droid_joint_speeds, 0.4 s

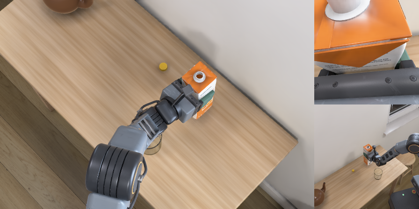R joints 37 45 106 -139 50 -19, 478 -431 918, 35 -89 -28, -93 -36 0, 66. Torso joints 490. Camera 2 -186 2253, 33 -8 -94, -36 -93 -5

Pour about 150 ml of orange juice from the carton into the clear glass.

[0.00, -0.01, 0.00, 0.00, 0.00, 0.00, 0.31, 0.000]
